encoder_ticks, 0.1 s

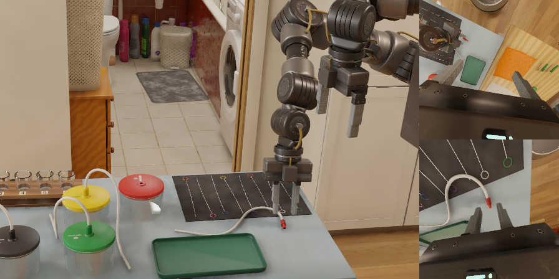R joints 111 9 -123 96 -44 14 109, 552 -31 45, 8 24 -97, -94 33 0, 33. L joints 144 0 -133 72 -73 63 149, 548 123 346, 0 0 -100, 0 100 0, 110. Torso joints 655. Camera 1303 1220 904, -36 -83 -43, -93 37 6
3316,2147,649,3136,1545,2208,3290,33,3683,2053,533,2868,1218,2764,3749,110,655

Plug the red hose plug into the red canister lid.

3309,2140,648,3126,1549,2209,3279,33,3683,2053,533,2869,1218,2764,3749,110,655
